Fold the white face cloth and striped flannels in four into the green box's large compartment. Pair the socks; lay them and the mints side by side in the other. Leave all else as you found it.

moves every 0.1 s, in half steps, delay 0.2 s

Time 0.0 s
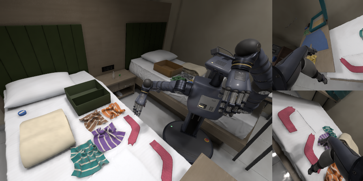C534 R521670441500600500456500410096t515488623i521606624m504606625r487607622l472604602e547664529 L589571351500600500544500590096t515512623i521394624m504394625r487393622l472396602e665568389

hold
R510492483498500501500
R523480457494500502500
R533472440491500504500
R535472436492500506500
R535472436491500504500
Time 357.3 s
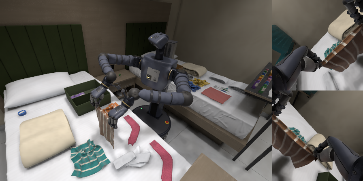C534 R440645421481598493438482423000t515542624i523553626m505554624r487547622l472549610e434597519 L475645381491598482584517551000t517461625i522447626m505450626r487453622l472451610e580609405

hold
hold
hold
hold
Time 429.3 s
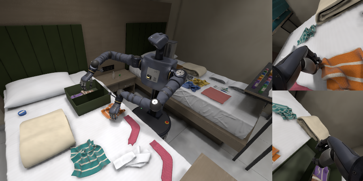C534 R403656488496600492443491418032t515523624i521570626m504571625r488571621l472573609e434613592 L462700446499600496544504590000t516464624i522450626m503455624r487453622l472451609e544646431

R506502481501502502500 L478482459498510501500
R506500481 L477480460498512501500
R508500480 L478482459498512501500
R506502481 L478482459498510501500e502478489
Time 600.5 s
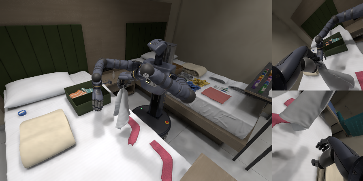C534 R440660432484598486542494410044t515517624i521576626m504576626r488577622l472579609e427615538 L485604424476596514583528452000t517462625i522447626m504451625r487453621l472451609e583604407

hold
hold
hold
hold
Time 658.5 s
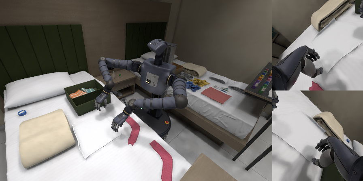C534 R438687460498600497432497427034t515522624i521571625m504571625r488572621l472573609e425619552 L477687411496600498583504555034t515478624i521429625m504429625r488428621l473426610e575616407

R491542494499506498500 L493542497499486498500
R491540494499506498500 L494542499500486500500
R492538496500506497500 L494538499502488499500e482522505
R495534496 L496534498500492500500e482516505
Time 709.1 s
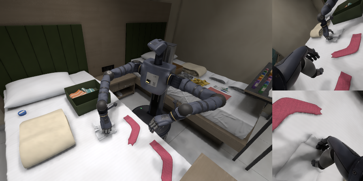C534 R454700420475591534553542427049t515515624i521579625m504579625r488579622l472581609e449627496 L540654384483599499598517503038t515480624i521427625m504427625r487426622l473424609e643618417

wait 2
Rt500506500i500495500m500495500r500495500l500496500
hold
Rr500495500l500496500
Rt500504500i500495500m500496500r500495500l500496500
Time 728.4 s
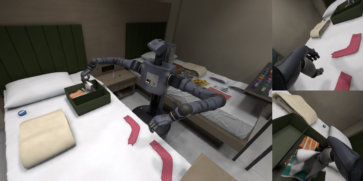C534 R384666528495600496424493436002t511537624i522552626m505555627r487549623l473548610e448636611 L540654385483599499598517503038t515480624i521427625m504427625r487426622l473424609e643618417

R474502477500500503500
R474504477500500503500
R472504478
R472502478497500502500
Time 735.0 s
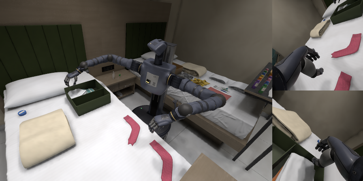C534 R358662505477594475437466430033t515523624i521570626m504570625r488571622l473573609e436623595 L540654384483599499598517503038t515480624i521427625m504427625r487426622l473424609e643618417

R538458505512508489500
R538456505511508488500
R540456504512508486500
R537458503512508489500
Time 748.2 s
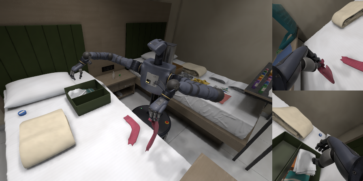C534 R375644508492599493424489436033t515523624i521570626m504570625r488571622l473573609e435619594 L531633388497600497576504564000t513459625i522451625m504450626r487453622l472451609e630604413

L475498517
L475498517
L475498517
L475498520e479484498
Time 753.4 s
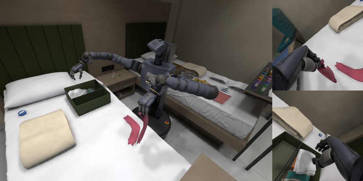C534 R375644508492599493424489436033t515523624i521570626m504570625r488571622l473573609e435619594 L517632398497600497576504564000t513459624i522451625m504450626r487453622l472451609e617598411

hold
hold
hold
hold
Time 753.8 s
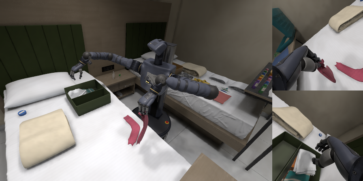C534 R375644508492599493424489436033t515523624i521570626m504570625r488571622l473573609e435619594 L517632398497600497576504564000t513459624i522451625m504450626r487453622l472451609e617598411

hold
hold
hold
hold
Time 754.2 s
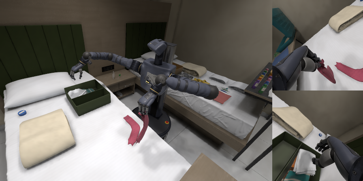C534 R375644508492599493424489436033t515523624i521570626m504570625r488571622l473573609e435619594 L517632398497600497576504564000t513459624i522451625m504450626r487453622l472451609e617598411

hold
hold
hold
hold
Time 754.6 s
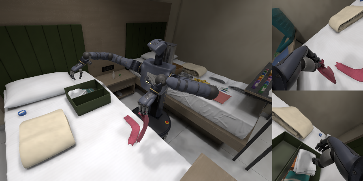C534 R375644508492599493424489436033t515523624i521570626m504570625r488571622l473573609e435619594 L517632398497600497576504564000t513459624i522451625m504450626r487453622l472451609e617598411

hold
hold
hold
hold
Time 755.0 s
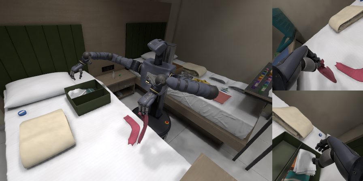C534 R375644508492599493424489436033t515523624i521570626m504570625r488571622l473573609e435619594 L517632398497600497576504564000t513459624i522451625m504450626r487453622l472451609e617598411

hold
L489510508
L478522513
L472528515
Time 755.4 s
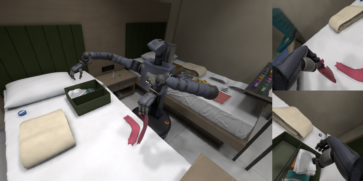C534 R375644508492599493424489436033t515523624i521570626m504570625r488571622l473573609e435619594 L517632398497600497576504564000t513459624i522451625m504450626r487453622l472451609e617598411

L472526515
L473524517
L473526517
L473526517
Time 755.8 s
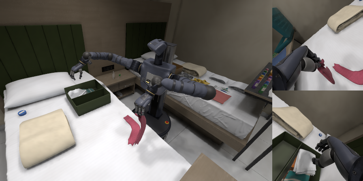C534 R375644508492599493424489436033t515523624i521570626m504570625r488571622l473573609e435619594 L511637401497600497576504564000t513459624i522451625m504450626r487453622l472451609e612598409

L473524517e473496497
L483522517
L494518516
L500516517
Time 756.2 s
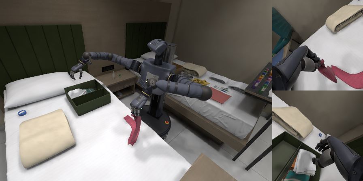C534 R375644508492599493424489436033t515523624i521570626m504570625r488571622l473573609e435619594 L505643405497600498576504564000t513459624i522451625m504450626r487453622l472451609e606598408

L500516517
L498516521
L496516522
L496514522
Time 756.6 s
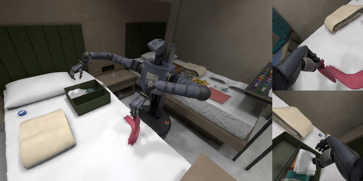C534 R375644508492599493424489436033t515523624i521570626m504570625r488571622l473573609e436619594 L504646408496600497576504564000t513459624i522451625m504450626r487453622l472451609e605599408

L499514523
L499514523
L496514522
L497516524
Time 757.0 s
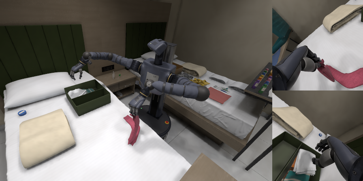C534 R375644508492599493424489436033t515523624i521570626m504570625r488571622l473573609e436619594 L504649413496600497576504564000t513459624i522451625m504450626r487453622l472451609e603599408

L497516524
L497514524
L497514524e487494502
L496518522
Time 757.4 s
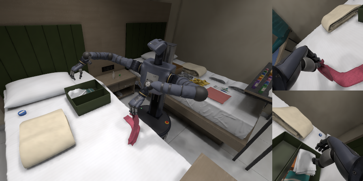C534 R375644508492599493424489436033t515523624i521570626m504570625r488571622l473573609e435619594 L503653419496600497576504564000t513459624i522451625m504450626r487453622l472451609e600600407

L495520523
L495522523
L495522523
L495520523
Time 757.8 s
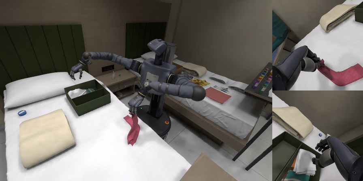C534 R375644508492599493424489436033t515523624i521570626m504570625r488571622l473573609e435619594 L502656423497600497576504564000t513459624i522451625m504450626r487453622l472451609e597599407

L495520523
L495522523
L495522523
L496522525
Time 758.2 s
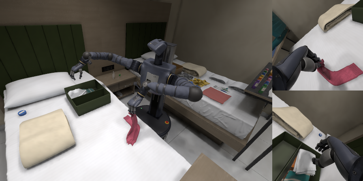C534 R375644508492599493424489436033t515523624i521570626m504570625r488571622l473573609e435619594 L501661429496600497576504564000t513459624i522451625m504450626r487453622l472451609e592601407

L494522526
L493524522
L492524520
L494526519e475506503
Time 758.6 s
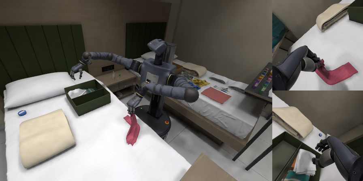C534 R375644508492599493424489436033t515523624i521570626m504570625r488571622l473573609e435619594 L500666434497600497576504564000t513459624i522451625m504450626r487453622l472451609e587603407

L494526519
L493526522
L494524519
L496516512
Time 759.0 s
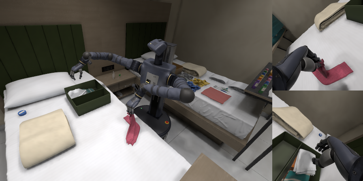C534 R375644508492599493424489436033t515523624i521570626m504570625r488571622l473573609e435619594 L498672438497600497576504564000t513459624i522451625m504450626r487453622l472451609e581605407

hold
hold
hold
L499510506
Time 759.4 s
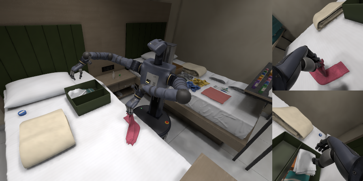C534 R375644508492599493424489436033t515523624i521570626m504570625r488571622l473573609e435619594 L497676441497600497576504564000t513459624i522451625m504450626r487453622l472451609e578607408

L499520513
L500526517
L500526517
L499526516
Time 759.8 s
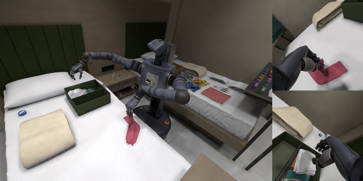C534 R375644508492599493424489436033t515523624i521570626m504570625r488571622l473573609e435619594 L497678443496600498576504564000t513459624i522451625m504450626r487453622l472451609e576608408

L499526516
L499524516e479510505
L499524516
L499524513
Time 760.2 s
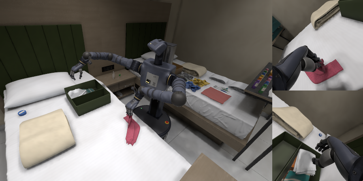C534 R375644508492599493424489436033t515523624i521570626m504570625r488571622l473573609e435619594 L497684447497600497576504564000t513459624i522451625m504450626r487453622l472451609e572612408

L498522511
L498520511
L496520512
L496520512
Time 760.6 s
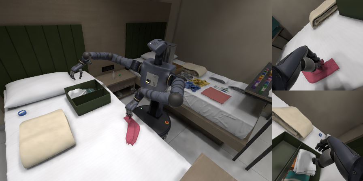C534 R375644508492599493424489436033t515523624i521570626m504570625r488571622l473573609e435619594 L496689449496600497576504564000t513459624i522451625m504450626r487453622l472451609e568615409

L497520510
L497520510
L495520511
L496520512e481510508
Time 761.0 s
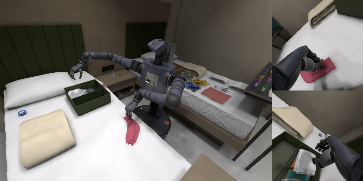C534 R375644508492599493424489436033t515523624i521570626m504570625r488571622l473573609e435619594 L496693452497600498576504564000t513459624i522451625m504450626r487453622l472451609e565619410

L497520510
L497516507
L499514506
L498512504
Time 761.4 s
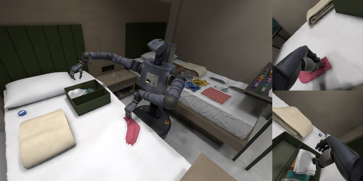C534 R375644508492599493424489436033t515523624i521570626m504570625r488571622l473573609e436619594 L495698454497600497576504564000t513459624i522451625m504450626r487453622l472451609e562621411

L498512504
L498512504
L498512504
L500508503
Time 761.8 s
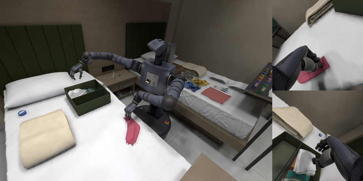C534 R375644508492599493424489436033t515523624i521570626m504570625r488571622l473573609e436619594 L494700455497600498576504564000t513459624i522451625m504450626r487453622l472451609e561624412

hold
hold
L504486492
L507472485
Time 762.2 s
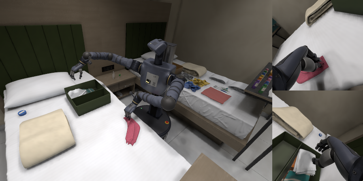C534 R375644508492599493424489436033t515523624i521570626m504570625r488571622l473573609e436619594 L494702456496600498576504564000t513459624i522451625m504450626r487453622l472451609e560625412

L508466484
L507466485e517470496
L507468485
L506468484
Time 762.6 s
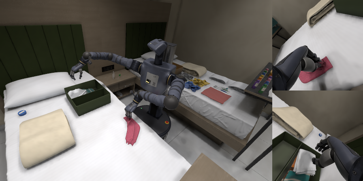C534 R375644508492599493424489436033t515523624i521570626m504570625r488571622l473573609e436619594 L495696453496600498576504564000t513459624i522451625m504450626r487453622l472451609e563622410

L507468483
L508466484
L508466484
L510466483
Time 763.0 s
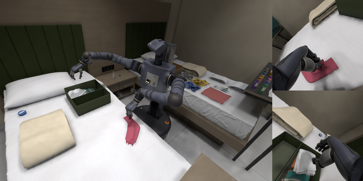C534 R375644508492599493424489436033t515523624i521570626m504570625r488571622l473573609e435619594 L497689449496600498576504564000t513459624i522451625m504450626r487453622l472451609e568616409

L510468483e527472496
L511468480
L509468481
L510468483
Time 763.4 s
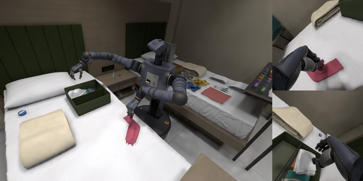C534 R375644508492599493424489436033t515523624i521570626m504570625r488571622l473573609e435619594 L499683446496600497576504564000t513459624i522451625m504450626r487453622l472451609e574611408

L510466483
L512468482
L513482484
L516494484
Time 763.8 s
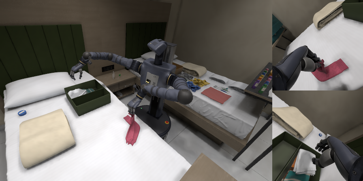C534 R375644508492599493424489436033t515523624i521570626m504570625r488571622l473573609e435619594 L501675442496600498576504564000t513459624i522451625m504450626r487453622l472451609e580607407

L517500486
L518500487e523494498
L518500487
L518500487
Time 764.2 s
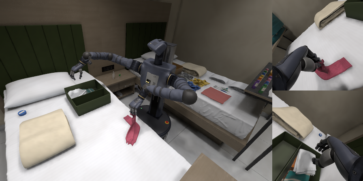C534 R375644508492599493424489436033t515523624i521570626m504570625r488571622l473573609e435619594 L504674439496600497576504564000t513459624i522451625m504450626r487453622l472451609e586606406

L518500485
L517500486
L510500493
hold
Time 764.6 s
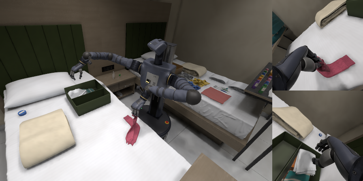C534 R375644508492599493424489436033t515523624i521570626m504570625r488571622l473573609e436619594 L508674436496600497576504564000t513459624i522451625m504450626r487453622l472451609e592606406

hold
hold
hold
L500480486
L498462472
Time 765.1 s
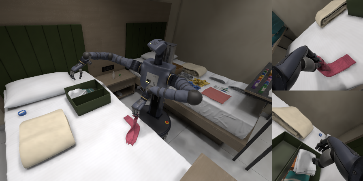C534 R375644508492599493424489436033t515523624i521570626m504570625r488571622l473573609e436619594 L509674435496600497576504564000t513459624i522451625m504450626r487453622l472451609e594606405

L495454469
L495454469
L495454469e523476508
L498456470
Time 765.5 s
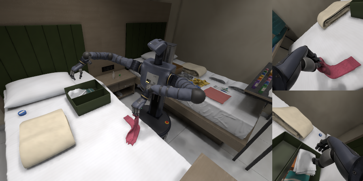C534 R375644508492599493424489436033t515523624i521570626m504570625r488571622l473573609e436619594 L508666429496600497576504564000t513459624i522451625m504450626r487453622l472451609e598603406

L498456470
L495456469
L498464470
L502472472
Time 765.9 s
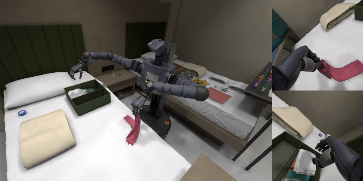C534 R375644508492599493424489436033t515523624i521570626m504570625r488571622l473573609e435619594 L508656423497600497576504564000t513459624i522451625m504450626r487453622l472451609e602599408

L502474472
L502474472
L502474472
L502474472
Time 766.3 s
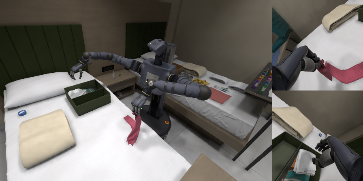C534 R375644508492599493424489436033t515523624i521570626m504570625r488571622l473573609e435619594 L508651417497600497576504564000t513459624i522451625m504450626r487453622l472451609e606598408

L502476472
L502476472e508490504
L502474472
L503476473
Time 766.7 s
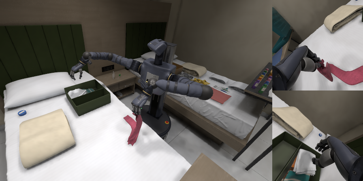C534 R375644508492599493424489436033t515523624i521570626m504570625r488571622l473573609e435619594 L508644410497600498576504564000t513459624i522451625m504450626r487453622l472451609e608598409

L503488476
L501498480
L500502483
L501504484
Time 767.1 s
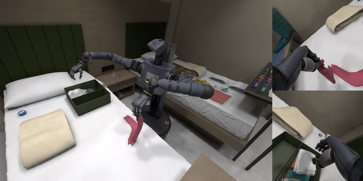C534 R375644508492599493424489436033t515523624i521570626m504570625r488571622l473573609e436619594 L508641405496600497576504564000t513459624i522451625m504450626r487453622l472451609e609596409

L501510494
L501514504
L500516510
L500516510
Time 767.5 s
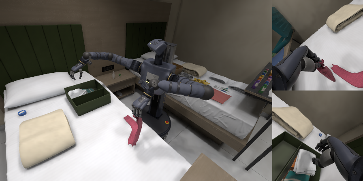C534 R375644508492599493424489436033t515523624i521570626m504570625r488571622l473573609e436619594 L509642402497600498576504564000t513459624i522451625m504450626r487453622l472451609e610598409

L500518510
L500518510
L502516513
L501514519
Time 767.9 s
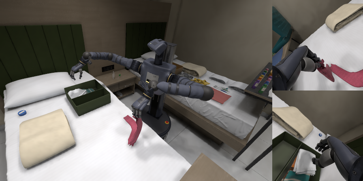C534 R375644508492599493424489436033t515523624i521570626m504570625r488571622l473573609e436619594 L508646404497600497576504564000t513459624i522451625m504450626r487453622l472451609e610599409

L502514520
L502516520
L502516520
L501516522e496496501
